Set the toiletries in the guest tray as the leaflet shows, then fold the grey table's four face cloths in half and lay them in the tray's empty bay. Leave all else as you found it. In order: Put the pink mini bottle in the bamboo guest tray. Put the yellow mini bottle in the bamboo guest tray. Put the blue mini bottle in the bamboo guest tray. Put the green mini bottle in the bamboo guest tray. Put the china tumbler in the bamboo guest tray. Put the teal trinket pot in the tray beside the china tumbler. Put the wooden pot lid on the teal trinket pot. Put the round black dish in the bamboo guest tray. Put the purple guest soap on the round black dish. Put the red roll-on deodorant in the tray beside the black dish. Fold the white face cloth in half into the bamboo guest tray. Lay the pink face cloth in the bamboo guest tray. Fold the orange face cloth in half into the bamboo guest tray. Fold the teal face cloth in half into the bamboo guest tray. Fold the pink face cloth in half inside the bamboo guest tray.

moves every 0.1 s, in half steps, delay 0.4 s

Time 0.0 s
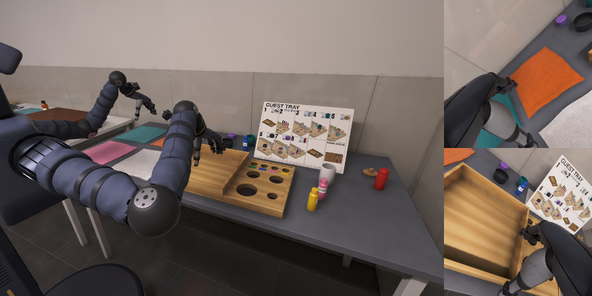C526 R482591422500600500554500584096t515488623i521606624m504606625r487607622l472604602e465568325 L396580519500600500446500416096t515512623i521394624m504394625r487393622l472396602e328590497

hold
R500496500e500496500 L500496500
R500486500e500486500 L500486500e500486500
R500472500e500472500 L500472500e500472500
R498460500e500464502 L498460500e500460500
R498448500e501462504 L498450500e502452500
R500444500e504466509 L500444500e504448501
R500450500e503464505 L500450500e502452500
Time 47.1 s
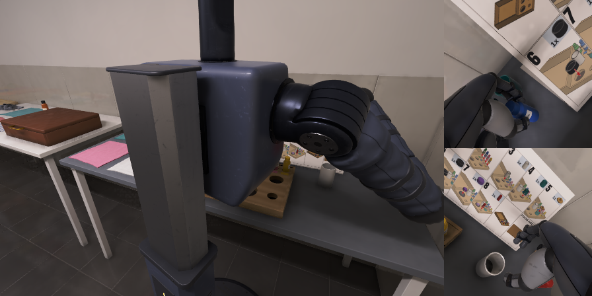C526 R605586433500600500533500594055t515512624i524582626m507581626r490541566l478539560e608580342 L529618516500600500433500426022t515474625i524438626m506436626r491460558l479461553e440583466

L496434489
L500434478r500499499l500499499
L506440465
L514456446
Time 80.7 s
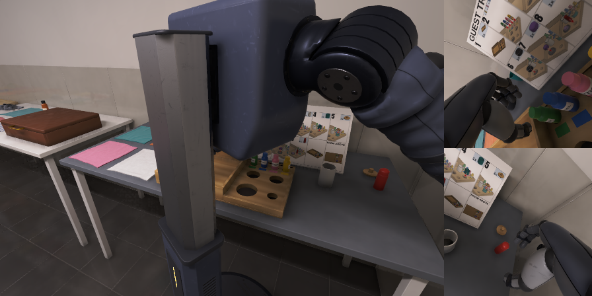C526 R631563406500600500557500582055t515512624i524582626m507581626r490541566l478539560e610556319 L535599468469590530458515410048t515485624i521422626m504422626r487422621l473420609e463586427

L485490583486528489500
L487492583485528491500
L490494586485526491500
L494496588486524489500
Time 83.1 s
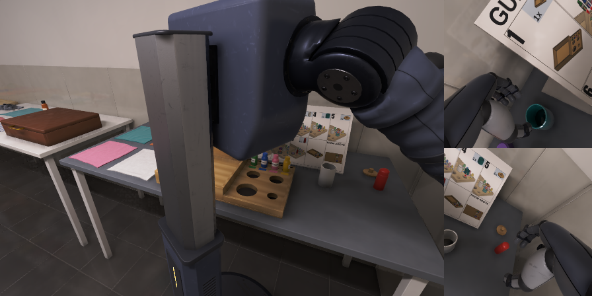C526 R631563407500600500557500582063t515508624i524586626m507585626r490541566l478539560e610556319 L538601535500600501417500444048t515485624i521422626m504422626r487422621l473420609e458567472

R457542545500488500500
R453546548500484500500
R450548550500484500500
R450550552500484500500
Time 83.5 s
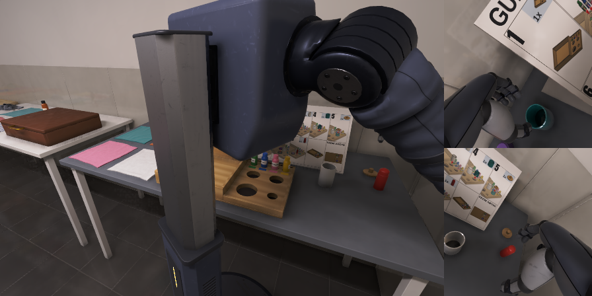C526 R625568413500600500552500585082t515499624i524595626m507596626r490541566l478539560e608559322 L538601535500600501417500444048t515485624i521422626m504422626r487422621l473420609e458567472

R452550550502486500500
R457552545502488498500
R465554536500490498500
R473554528500492500500
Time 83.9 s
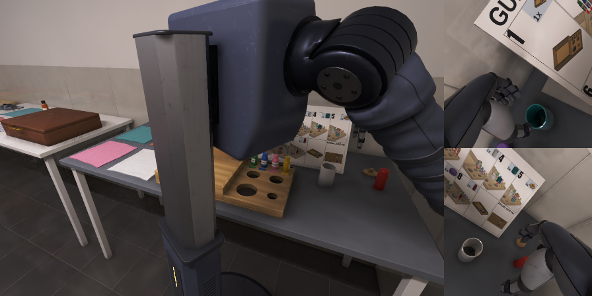C526 R615579423500600499542501591082t515498624i524595626m507596626r490541566l478539560e604564329 L538601535500600501417500444048t515485624i521422626m504422626r487422621l473420609e458567472

R480552521502494500500
R487550514
R490544508500498500500
R493534505
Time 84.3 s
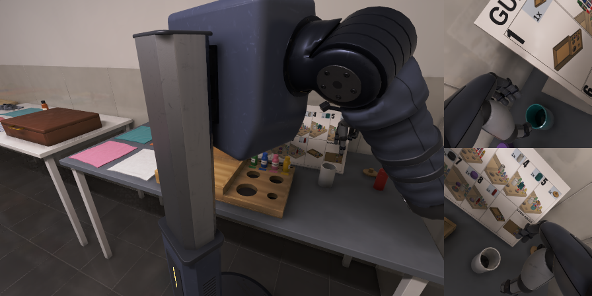C526 R607590432500600499535500594082t515498624i524595626m507596626r490541566l478539560e599569333 L538601535500600501417500444048t515485624i521422626m504422626r487422621l473420609e458567472

R497522504
R500512502
hold
hold
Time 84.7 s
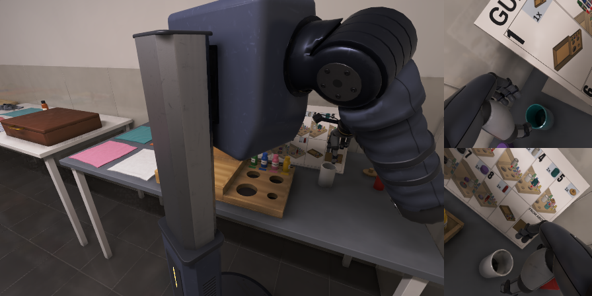C526 R605600434500600500533500594082t515498624i524595626m507596626r490541566l478539560e596571333 L538601535500600501417500444048t515485624i521422626m504422626r487422621l473420609e458567472

hold
R500506498
R500516498
R500530498
R500538500
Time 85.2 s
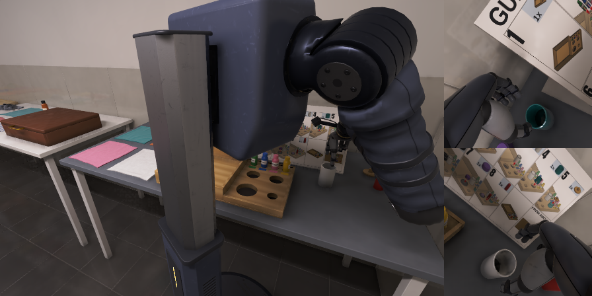C526 R605601434500600500533500594082t515498624i524595626m507596626r490541566l478539560e595572333 L538601535500600501417500444048t515485624i521422626m504422626r487422621l473420609e458567472

R500540500
R500538498
R500532498
R500520500
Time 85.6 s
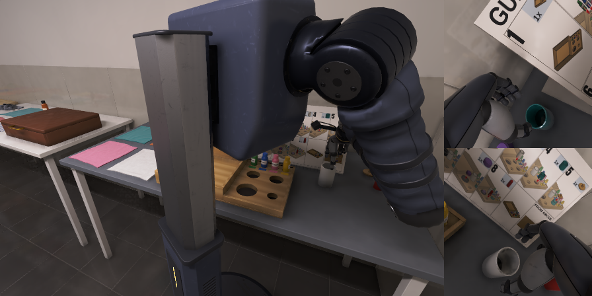C526 R605607434500600500533500594082t515498624i524595626m507596626r490541566l478539560e594573332 L538601535500600501417500444048t515485624i521422626m504422626r487422621l473420609e458567472

R500510500
hold
hold
hold
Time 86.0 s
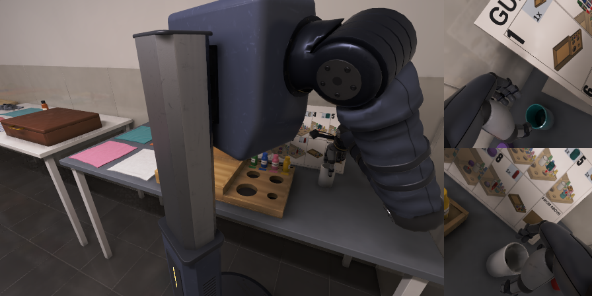C526 R605613434500600500533500594082t515498624i524595626m507596626r490541566l478539560e592574331 L538601535500600501417500444048t515485624i521422626m504422626r487422621l473420609e458567472

Rt500505500i500496500m500496500
hold
Rt500505500m500496500
Rt500505500i500496500m500495500
Rt500505500m500495500
Rt500505500i500496500m500495500
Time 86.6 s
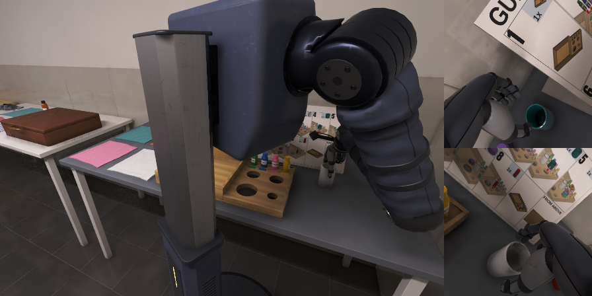C526 R605614434500600500533500594076t515502624i524592626m507593626r490541566l478539560e592574331 L538601535500600501417500444048t515485624i521422626m504422626r487422621l473420609e458567472

Rt500505500i500496500m500495500
Rt500504500i500496500m500495500
Rt500504500i500496500m500495500
Rt500504500i500496500m500495500
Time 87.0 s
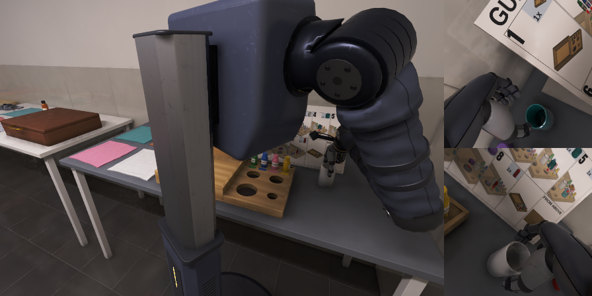C526 R605614434500600500533500594066t515507624i524588626m507587626r490541566l478539560e592574331 L538601535500600501417500444048t515485624i521422626m504422626r487422621l473420609e458567472

Rt500504500i500496500m500494500
Rt500499500i500495500m500494500
Ri500495500m500494500
Ri500495500m500500499
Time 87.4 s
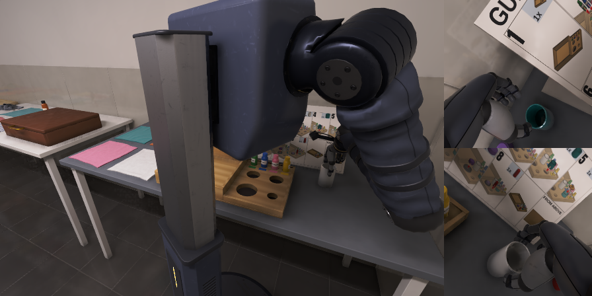C526 R605614434500600500533500594056t515512624i524583626m507581626r490541566l478539560e592574331 L538601535500600501417500444048t515485624i521422626m504422626r487422621l473420609e458567472

Ri500495500
Ri500498500
Rt500509499i499496499m500494499r500500499l501500499
Rt501518498i499493498m500490498r500500497l501500497
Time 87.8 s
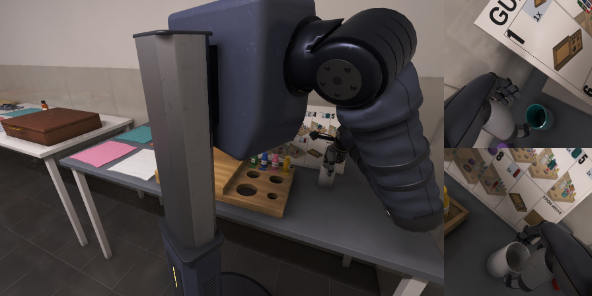C526 R605614434500600500533500594053t515510624i524577626m507578626r490541566l478539560e592574331 L538601535500600501417500444048t515485624i521422626m504422626r487422621l473420609e458567472

Rt502524497i499489498m499487498
Rm499489498r500500497
Ri499488498m500488497r500500497l501501497
Rm500488497
Rr500500497
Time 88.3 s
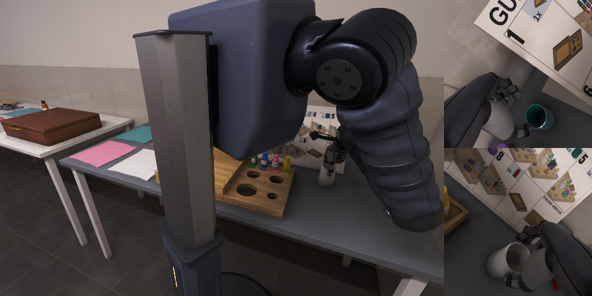C526 R605614434500600500533500594049t515512624i524576625m506576625r490541564l479539557e592574331 L538601535500600501417500444048t515485624i521422626m504422626r487422621l473420609e458567472

Rt501523496r500500497l500500498
hold
R498494498r500501497l500500498
R498484498
R497470495
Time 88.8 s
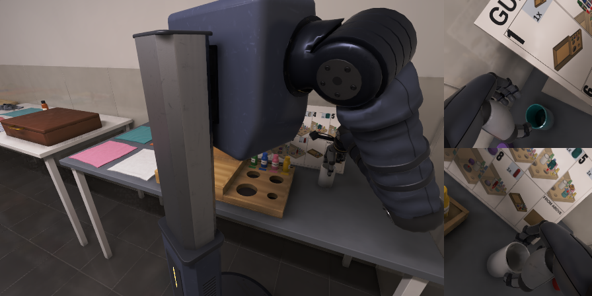C526 R605614434500600500533500594049t515512624i524576625m506576625r490541560l479540555e592574331 L538601535500600501417500444048t515485624i521422626m504422626r487422621l473420609e458567472

R498454491r500501498l500501499
R490444488
R478442486500498500500
R457454482500492500500
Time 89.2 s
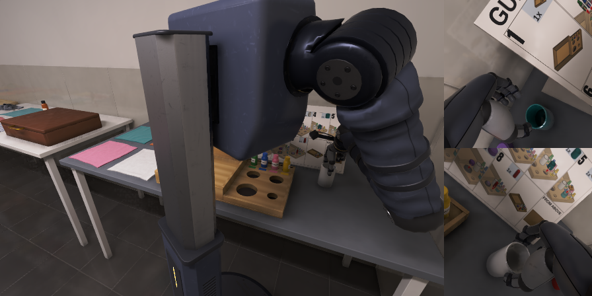C526 R605612434500600500533500594049t515513624i524576625m506576625r490541558l479540552e592574331 L538601535500600501417500444048t515485624i521422626m504422626r487422621l473420609e458567472

R435470480500488500500r499501499l500501499
R416486479500486500500
R410492482500484500500
R406496489500484502500
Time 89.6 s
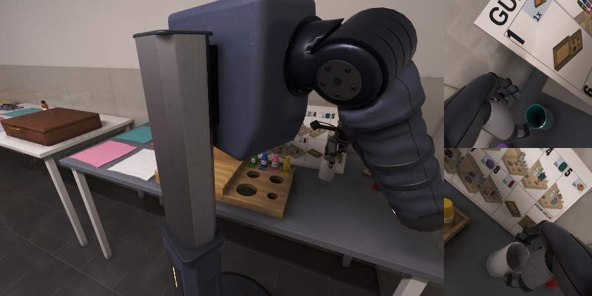C526 R601600431500600500532500595049t515513624i524576625m506576625r490542556l478541551e594573330 L538601535500600501417500444048t515485624i521422626m504422626r487422621l473420609e458567472

R407498497498484502500
R409498510498484500500
R411498520500486500500
R411500531500488500500
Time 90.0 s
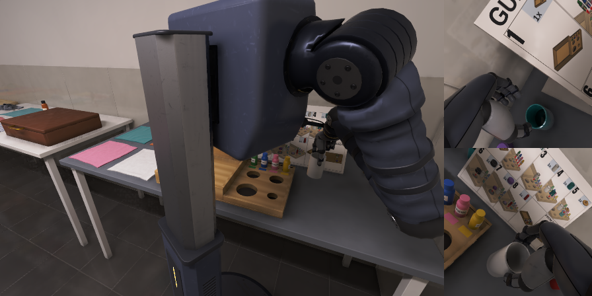C526 R584597427501600501522499598049t515513624i524576625m506576625r490543555l478542550e590575328 L538601535500600501417500444048t515485624i521422626m504422626r487422621l473420609e458567472

R412500535500488500500
R414498539498486500500
R416498539498486502500e468504561
R418498538500488502500e467502557
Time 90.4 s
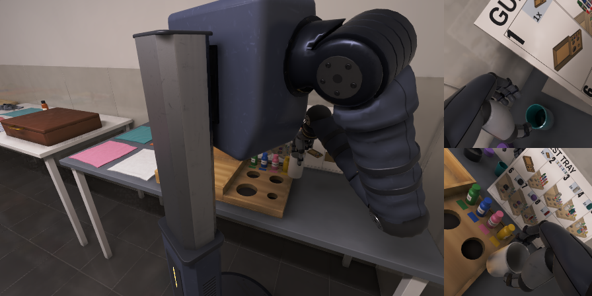C526 R562597430500600500510500600049t515513624i524576625m506576625r490543555l478542550e583579335 L538601535500600501417500444048t515485624i521422626m504422626r487422621l473420609e458567472

R422498537500490500500
R431502530500490500500
R447510525500492500500
R465520516502494500500
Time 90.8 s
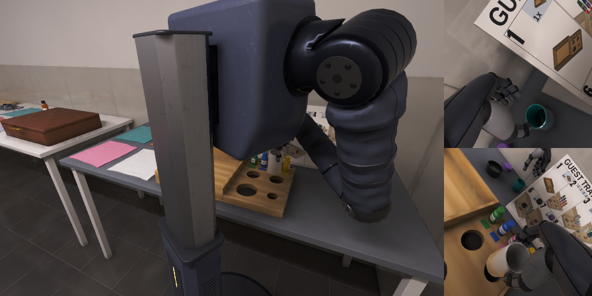C526 R546597438500600499501501600049t515513624i524576625m506576625r490543555l478542550e575581348 L538601535500600501417500444048t515485624i521422626m504422626r487422621l473420609e458567472

R478528508
R489530504
R496524501
R500516498
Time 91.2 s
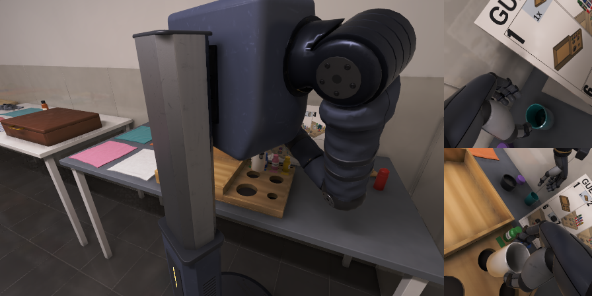C526 R532599444501600498495502600049t515513624i524576625m506576625r490543555l478542550e569581355 L538601535500600501417500444048t515485624i521422626m504422626r487422621l473420609e458567472

R500508498
hold
R500498500
hold
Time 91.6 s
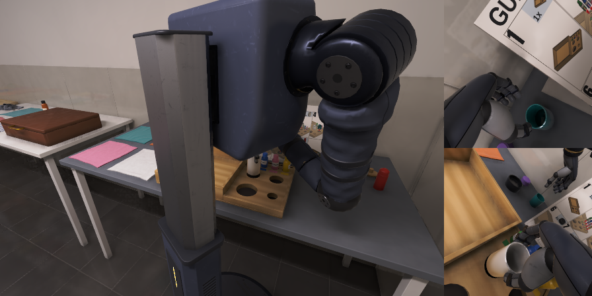C526 R530605445501600499494501600049t515513624i524576625m506576625r490543555l478542550e568582353 L538601535500600501417500444048t515485624i521422626m504422626r487422621l473420609e458567472

hold
hold
R500500500500500498500
hold
R500500502498500498500
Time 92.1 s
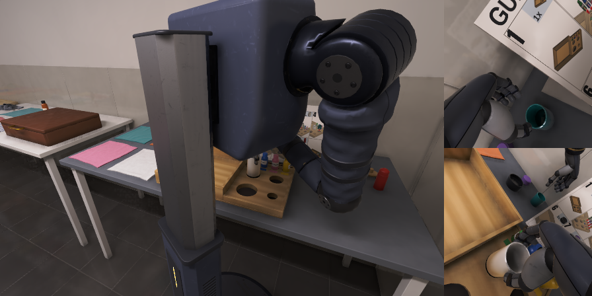C526 R530605445500600499494501600049t515513624i524576625m506576625r490543555l478542550e568582353 L538601535500600501417500444048t515485624i521422626m504422626r487422621l473420609e458567472

R500502502
R500504500
R500510498
R500516498
R500518500
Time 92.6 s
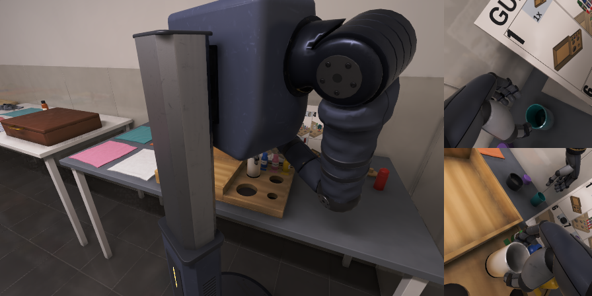C526 R530606445502600499494502600049t515513624i524576625m506576625r490543555l478542550e568582354 L538601535500600501417500444048t515485624i521422626m504422626r487422621l473420609e458567472

R500516500
R500516500
R500514500
hold
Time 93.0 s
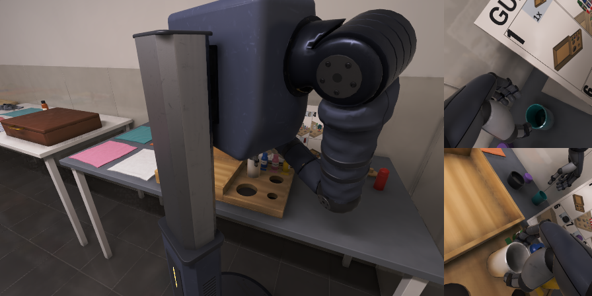C526 R530609445502600499494502600049t515513624i524576625m506576625r490543555l478542550e567582353 L538601535500600501417500444048t515485624i521422626m504422626r487422621l473420609e458567472

R500502498
hold
hold
Rt501517498i498491499m500491498
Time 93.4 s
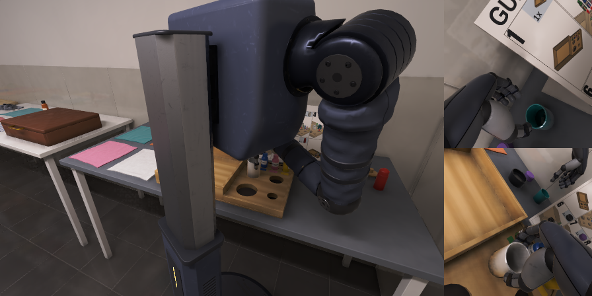C526 R530612445502600499494501600049t515513624i524576625m506576625r490543555l478542550e567582352 L538601535500600501417500444048t515485624i521422626m504422626r487422621l473420609e458567472

Rt500506500i499497500m500497500
Rt500499500i500501500m500501500
Rt500498500i501502500m500502500
Rt500497500i500503500m500503500
Rt500496500i500504500m500504500
Rt500490500i500513500m500513500r500499504l500499504
Rt500492500i500513500m500513500l500499503
Rr500498507l501498506
Ri499503500r500499503l501499503
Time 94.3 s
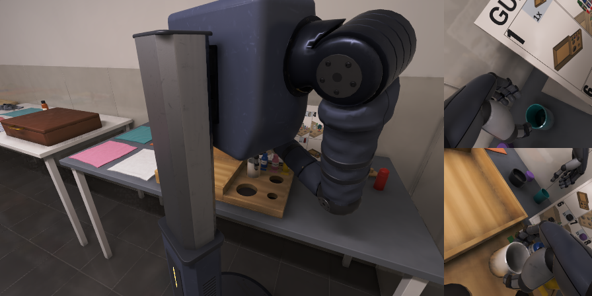C526 R530612445502600499494501600056t515509625i524580625m506580626r490543555l478542550e567582352 L538601535500600501417500444048t515485624i521422626m504422626r487422621l473420609e458567472

hold
Rr500500502l500500502
hold
hold
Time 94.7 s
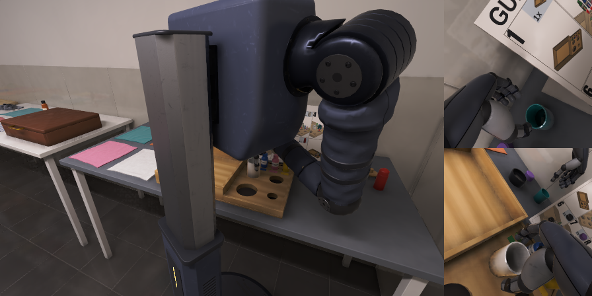C526 R530612445502600499494502600076t515501625i524592626m506592626r490541562l478540556e567582352 L538601535500600501417500444048t515485624i521422626m504422626r487422621l473420609e458567472

R498490500r500500502l501500502
R498478500r500500502
R500462500
R502450500
R506442501
R512442500500502498500e528482527
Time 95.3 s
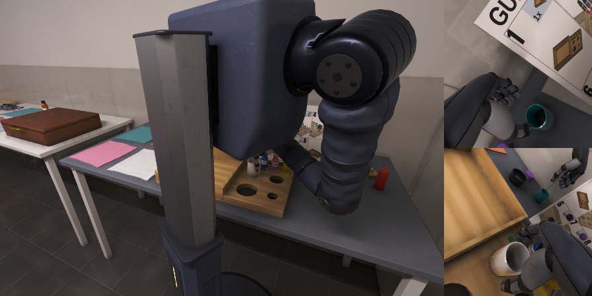C526 R530610445502600499494502600077t515501624i524592626m506592626r490541564l478539559e567582353 L538601535500600501417500444048t515485624i521422626m504422626r487422621l473420609e458567472

R531452499500506498500e549476521
R555466498502512500500e548480505
R580482498502516500500
R592492496502518500500
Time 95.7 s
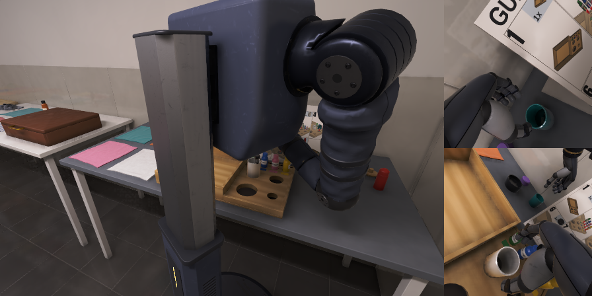C526 R531600445502600499494501600077t515501624i524592626m506592626r490541565l479539559e570580357 L538601535500600501417500444048t515485624i521422626m504422626r487422621l473420609e458567472

R600498496504520499500
R602498498504522499500
R602498498504522499500
R602498498502520498500
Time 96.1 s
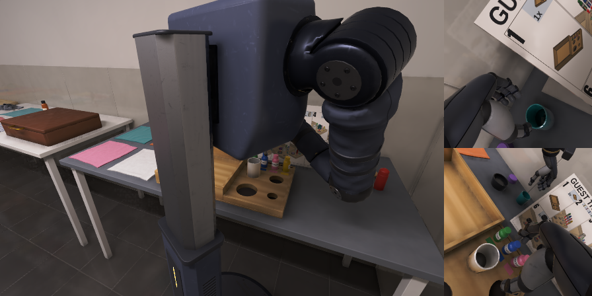C526 R544593445502600500504500600077t515501624i524592626m506592626r490541565l479539559e579577355 L538601535500600501417500444048t515485624i521422626m504422626r487422621l473420609e458567472

R602500496502520498500
R602498496504522499500
R602498498504522501500
R602498498504522499500
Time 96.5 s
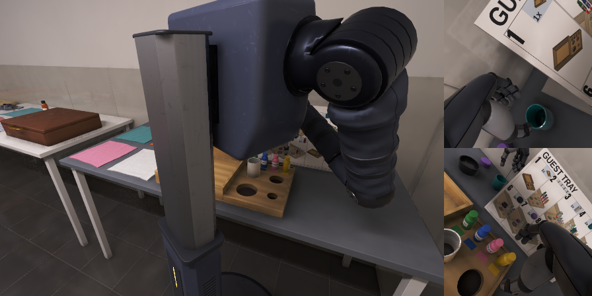C526 R568593444503600503521497598077t515501624i524592626m506592626r490541565l479539559e586575348 L538601535500600501417500444048t515485624i521422626m504422626r487422621l473420609e458567472

R602498498504520499500
R602498496502520498500e528482489
R602498496502522498500e528482493
R602498498504522499500
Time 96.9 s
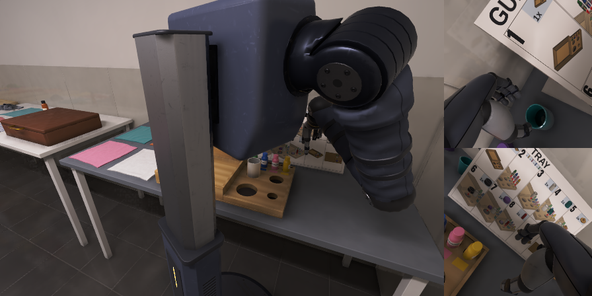C526 R588593444503600504534495594077t515501624i524592626m506592626r490541565l479539559e591573344 L538601535500600501417500444048t515485624i521422626m504422626r487422621l473420609e458567472

R600500500504520499500
R600502500504520499500
R595510501504520499500
R589514504505518497500
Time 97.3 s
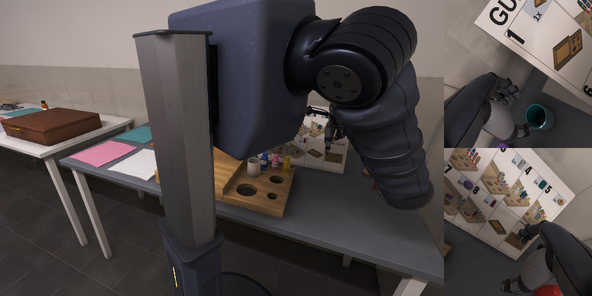C526 R612592444505600506550492586077t515501624i524592626m506592626r490541565l479539559e597570342 L538601535500600501417500444048t515485624i521422626m504422626r487422621l473420609e458567472

R578520506505514497500
R572524507503512496500
R567530510503510496500
R563534511505508497500
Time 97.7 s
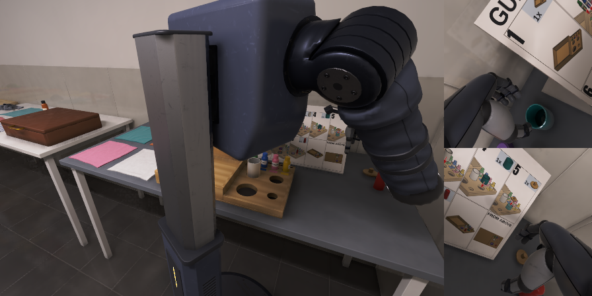C526 R631594444506599508560490579077t515501624i524592626m506592626r490541565l479539559e600567344 L538601535500600501417500444048t515485624i521422626m504422626r487422621l473420609e458567472

R561538513505508497500
R561538513503508494500
R555536512503508494500
R545530510503506496500
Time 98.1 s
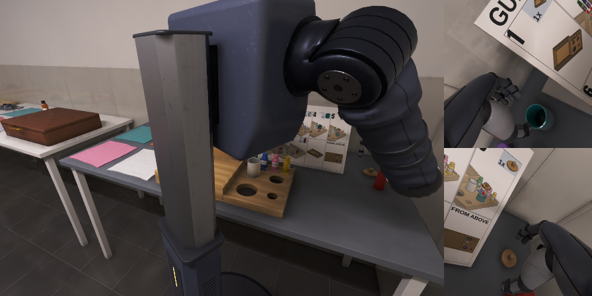C526 R646599446509599509567487573077t515501624i524592626m506592626r490541565l479539559e601565348 L538601535500600501417500444048t515485624i521422626m504422626r487422621l473420609e458567472

R531522506502504498500
R519512506502502498500
R510506502
hold
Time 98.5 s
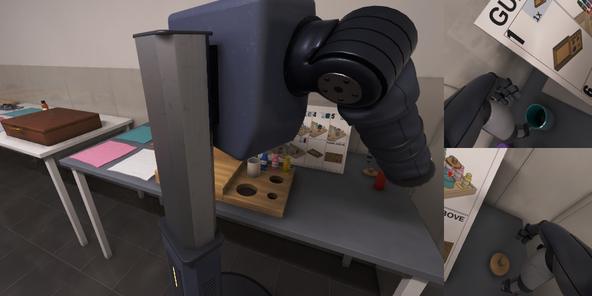C526 R659607449512599511570484569077t515501624i524592626m506592626r490541565l479539559e601562355 L538601535500600501417500444048t515485624i521422626m504422626r487422621l473420609e458567472

R500500500
hold
Lt500503500i500497500m500497500r500496500l500497500
L500506500t500512500i500488500m500488500r500488500l500489499
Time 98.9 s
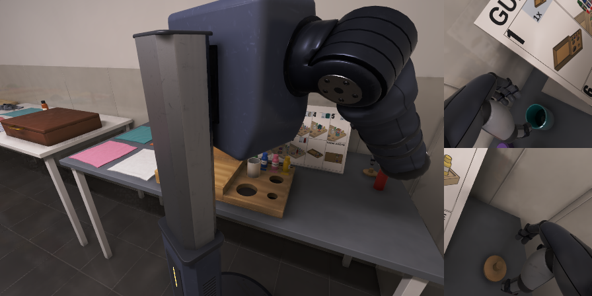C526 R662610450512599512571483568077t515501624i524592626m506592626r490541565l479539559e601561356 L538601535500600501417500444048t515485624i521422626m504422626r487422621l473420609e458567472

L502512500t500516500i500484500m500484500r500484500l500486498
L502518498
L502518498l500495498
L500520500
L500520500
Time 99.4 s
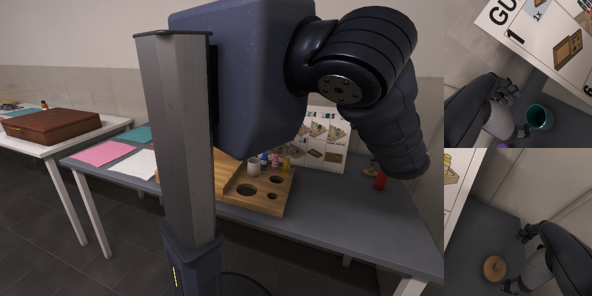C526 R662610450512599512571483568077t515501624i524592626m506592626r490541565l479539559e601561357 L538602535500600501417500444061t515491625i521415626m504415626r487414622l473412609e458567471

L500520500
L502520498
L502516498
L502514500
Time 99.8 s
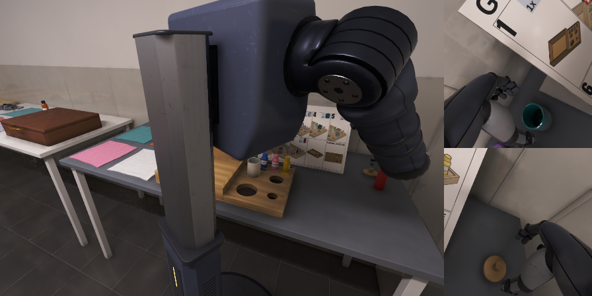C526 R662610450512599512571483568077t515501624i524592626m506592626r490541565l479539559e601561356 L539606535500600501417500444080t515501624i521406626m504406626r487405621l473406607e459568470

L500508500
hold
hold
hold
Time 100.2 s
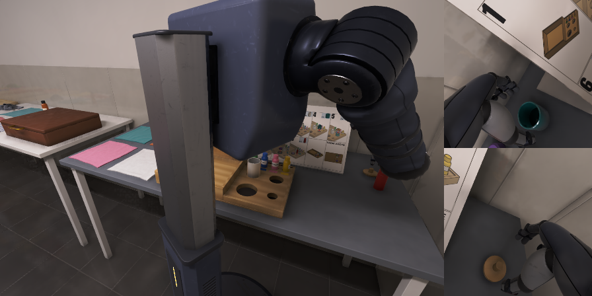C526 R662610450512599512571483568077t515501624i524592626m506592626r490541565l479539559e601561357 L539610535500600501417500444080t515501624i521406626m504406626r487405621l473406607e460569469

L500508500
L500522500
L500536500
L500544500
L500538500
